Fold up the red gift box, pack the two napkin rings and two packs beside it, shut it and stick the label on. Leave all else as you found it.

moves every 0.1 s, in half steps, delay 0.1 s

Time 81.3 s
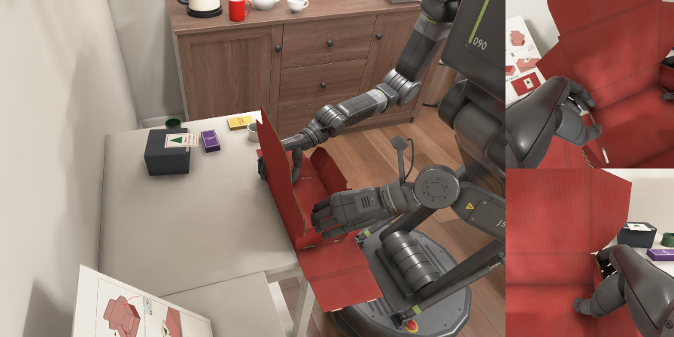C542 R515654414471569434406466505056t519513624i520587625m504580625r488578621l473580609e614630492 L540636368476591535596518521033t515477624i521429625m504428625r488428622l472427609e639602310

L550496454503502489500
hold
hold
L497500502
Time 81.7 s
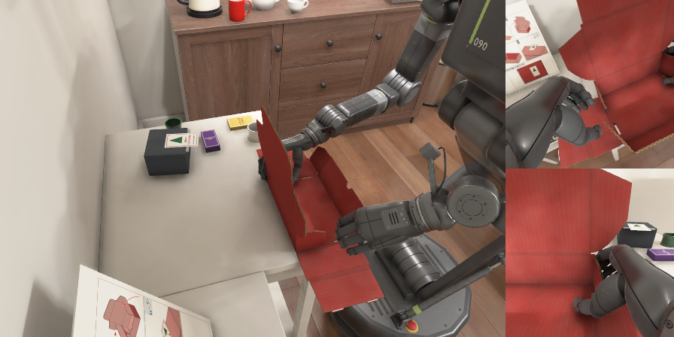C542 R515654414471570434406466505056t519513624i520587625m504580625r488578621l473580609e614630492 L550635359483591538598510519036t515478624i521428625m504427625r488427622l472425609e647591301

hold
L505502497505504502500t500503500i500497500m500497500r500497500l500497500
R500508500 L517506490514510504500
L527508483520516507500t500505500i500495500m500495500r500495500l500495500
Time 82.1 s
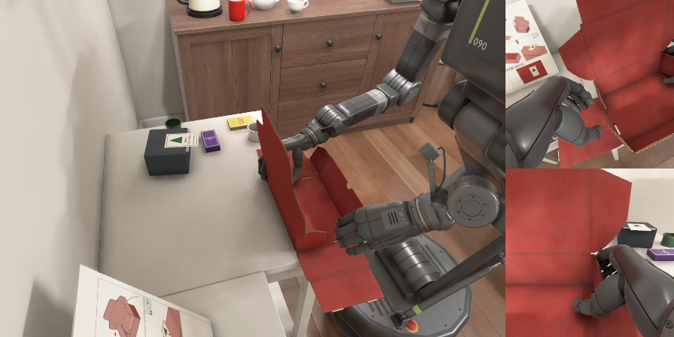C542 R515654414471569434406466505056t519513624i520586626m504580625r488578621l473580609e614630492 L550635359483591539598510519037t515479624i521427625m504427625r488426622l472424609e648591301

R501510502 L530508481523518508500
R500512500 L527506483523516508500t501505500i500496500m500496500r500496500l500496500
L522506486520514507500i500497500m500497500r500497500l500497500
R500514500 L518504492516512505500t500503500
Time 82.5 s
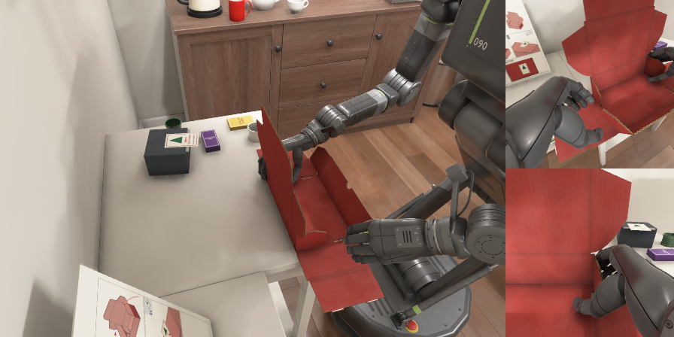C542 R515654414471569434406465505056t519513624i520587626m504580625r488578621l473580609e614630493 L556637356484583553599513509047t515484624i521422625m504422625r488421622l472419609e654582296

L513504490514508504500
L505502493508504502500i500499500
L500500496e508504502
Le517524509
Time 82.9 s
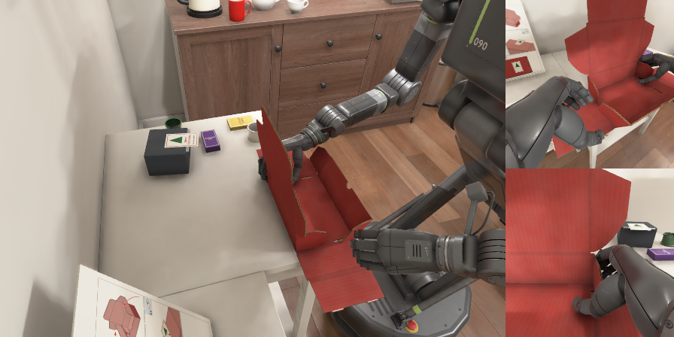C542 R515654414471569434406466505055t520513624i521587626m504580625r488578621l473580609e614630493 L559637354484577561599516505052t515487624i521420625m504420625r488419622l472417609e654574293

Le518530513
Le518532513
Le518534515
Le519536517
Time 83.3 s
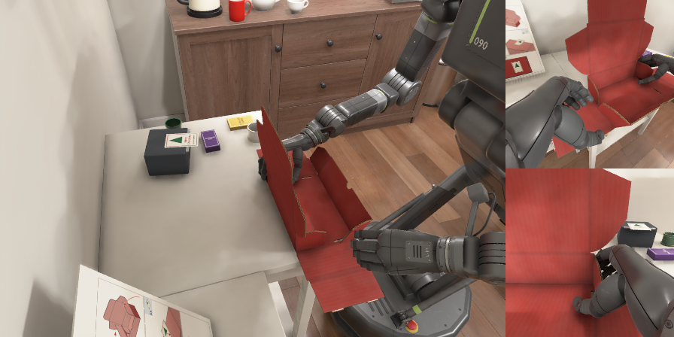C542 R515654414471569434406466505055t520513624i521587626m504580625r488578621l473580609e613630493 L559637354485577562599516505052t515487624i521419625m504420625r488419622l472417609e658581296

Le520536519
Le519540522
L503502498505504502500t500503500i500497500m500497500r500497500l500497500e521534521
L513506490512510505500
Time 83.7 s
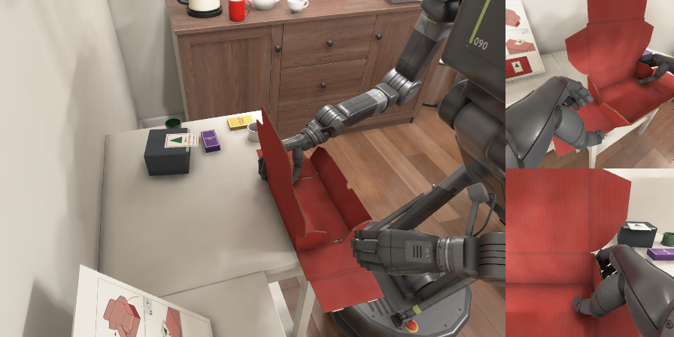C542 R515654414471569434406466505055t520513624i521587626m504580625r488578621l473580609e613630493 L559637354485577562599516505052t515487624i521419625m504420625r488419622l472417609e661586299

L522512486517512509500t500504500i500496500m500496500r500496500l500496500
L524518489515510515500t500504500i500497500m500497500r500496500l501499500
L526524497510508522500t500504500i500496500m500496500r500496500l501497500
L523528501504504528500t500504500i500496500m500496500r500496500l501499500
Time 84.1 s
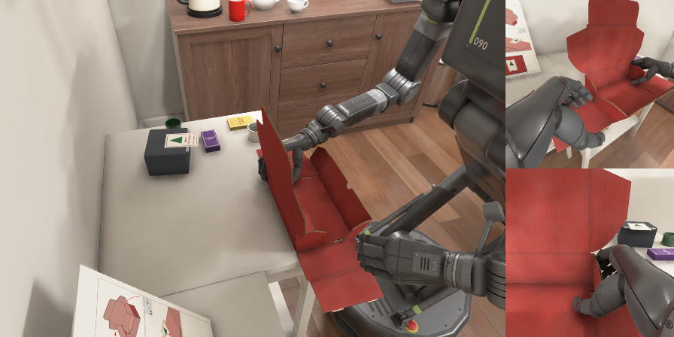C542 R515654414471569434406466505055t520513624i521587626m504580625r488578621l473580609e613630493 L563639352485570569598521500061t515491624i521415625m504415625r488415622l472413609e667592303

L523532503501502531500t500504500i500496500m500496500r500496500l500498500
L521534504500500532500t500504500i500496500m500496500r500496500l500496499
L523536503499500531500t500504500i500497500m500496500r500496500l499495498
L523534503499500531500t500505500i500496500m500495500r500496500l500495498
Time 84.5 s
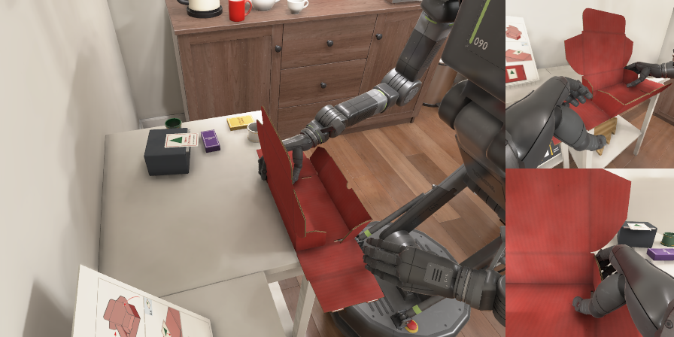C542 R515654415471569434406466505055t520514624i521587626m504580625r488578621l473580609e613630493 L568645352472564571591540499070t515496624i521410625m504410625r488410622l473409609e676605317

L523534503501500531500i500496500r500496500
L521534504501500531500t500505500i500495500m500496500r500496500l499494498
L521536504500500530500i500496500m500496500r500496500l499495498
L520536503499502531500t500504500i500496500m500495500r500496499l500496498
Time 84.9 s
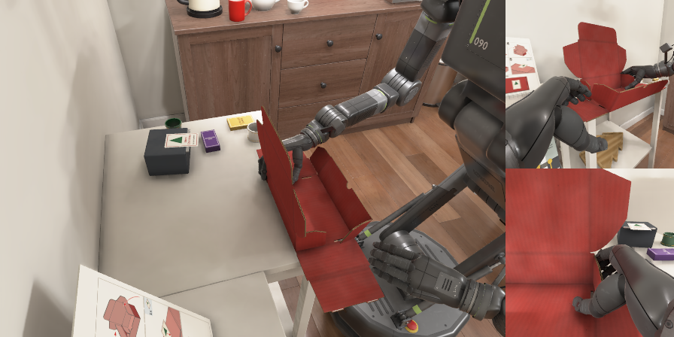C542 R515654415471569434406466505055t520514624i521587626m504580625r488578621l473580609e613630493 L573652353458556571579561500083t515502624i521404625m504404625r487404622l472404606e680618336

L520536503499500531500t500504500i500496500m500496500r500496499l500497498
L518536504499498531500t500505500i499496500m500496500r500495500l500497498
L516544507499492528500t501504499i499497500m500496500r500496500l500496498
L509554511498484524500i500498500m500496500r500497500l499495497
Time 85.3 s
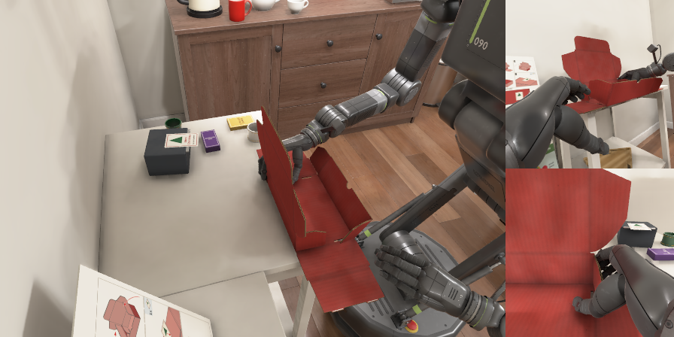C542 R515654415471569434406466505055t520513624i521587626m504580625r488578621l473580609e613630493 L576658353447547571567575500093t514507624i521399625m504400625r487399621l473402606e678622344

L502564515494474522500t500503499i500497499m500496500r500497500l499495497e477526561
L496570518493468520500e470524565
L488566516494468517500t500503499m500498500r500498500l499496498e460522559
L476556511496472514500e449518544
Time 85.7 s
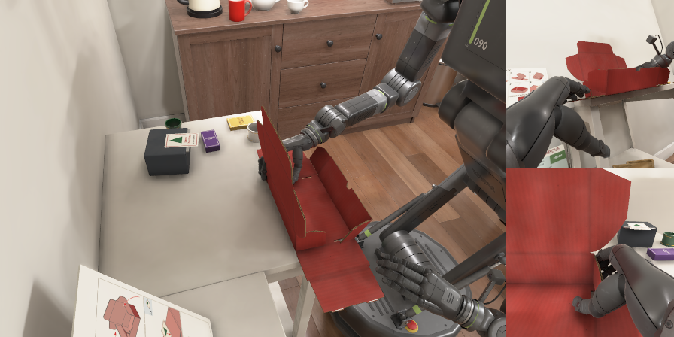C542 R515654415471569434406466505055t520514624i521587626m504580625r488578621l473580609e613630493 L577671356428538558551585508096t515511623i521396625m504395625r487394622l472400604e671628359

L467538502496482509500t500501500
L461518496497492504500
L460504490
L459500488
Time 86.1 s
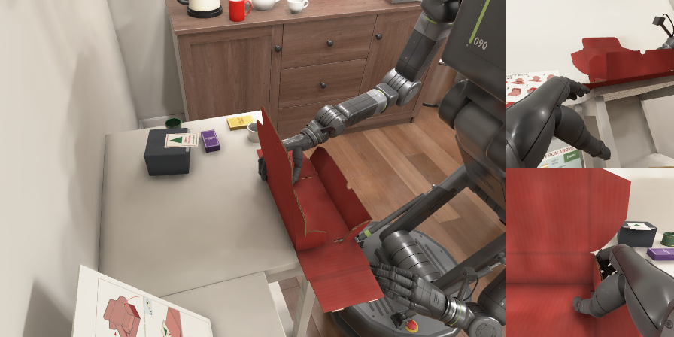C542 R515654415471569434406466505055t520513624i521587626m504580625r488578621l473580609e613630493 L571678356420534549545589511096t515513623i521396625m504394625r487394622l472396602e663630362

L467500491
L479500496
hold
hold
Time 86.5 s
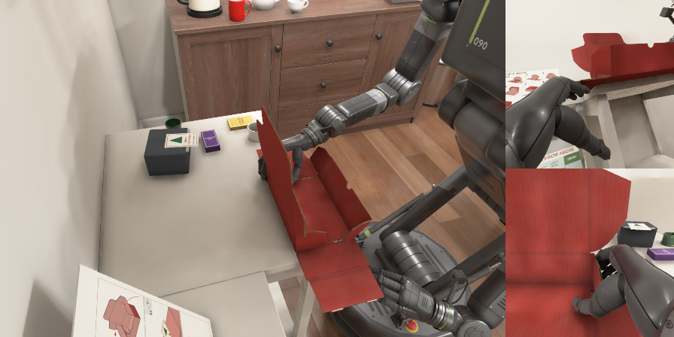C542 R515654415471569434406466505055t520513624i521587626m504580625r488578621l473580609e613630493 L565678355420535549545588511096t515512623i521396625m504394625r487394622l472396602e658630360

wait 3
L499500498
hold
hold
L497500499
hold
hold
L496480497
